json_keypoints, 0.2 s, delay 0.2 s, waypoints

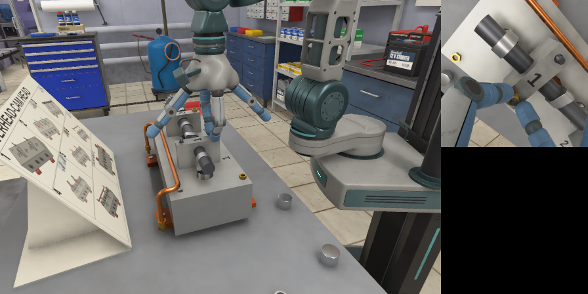R 450 212 173, 1 1 -100, 38 -93 0, 11, tips 0 -15 158, 124 0 138, 0 15 158, -124 0 138. Base. Camera 386 738 413, 8 -88 -47, -100 -8 -3
{"arm": {"points": [448.8, 211.5, 293.2, 443.7, 226.7, 173.2, 455.4, 197.8, 173.1], "thumb": [0.0, -15.0, 157.8], "index": [123.9, 0.0, 138.3], "middle": [0.0, 15.1, 157.9], "ring": [-123.9, 0.0, 138.0]}, "base": [0.0, 0.0, 0.000]}

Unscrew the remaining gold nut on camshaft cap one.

{"arm": {"points": [448.8, 211.9, 293.7, 445.4, 221.8, 173.7, 453.0, 203.3, 173.7], "thumb": [0.0, 14.6, 137.0], "index": [117.9, 0.0, 143.3], "middle": [0.0, -27.4, 122.7], "ring": [-116.8, 0.0, 144.1]}, "base": [1.0, 0.0, 0.000]}
